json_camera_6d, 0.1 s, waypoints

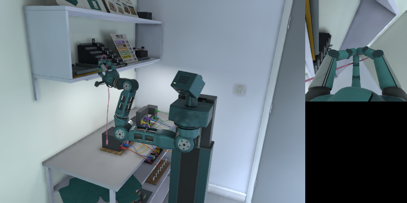R -286 -218 1225, -56 -78 28, 64 -62 -46, 5, tips 0 -7 149, 8 4 150, -14 8 152. Base. Camera 1671, 4 -95 -30
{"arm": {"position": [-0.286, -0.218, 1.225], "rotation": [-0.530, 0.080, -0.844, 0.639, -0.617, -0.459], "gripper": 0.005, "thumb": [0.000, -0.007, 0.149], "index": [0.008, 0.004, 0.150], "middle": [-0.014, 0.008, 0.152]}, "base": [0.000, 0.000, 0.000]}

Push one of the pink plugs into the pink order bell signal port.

{"arm": {"position": [-0.286, -0.218, 1.224], "rotation": [-0.498, -0.009, -0.867, 0.679, -0.626, -0.384], "gripper": 0.000, "thumb": [0.000, 0.002, 0.143], "index": [-0.008, -0.005, 0.138], "middle": [0.010, -0.006, 0.136]}, "base": [0.000, 0.000, 0.000]}
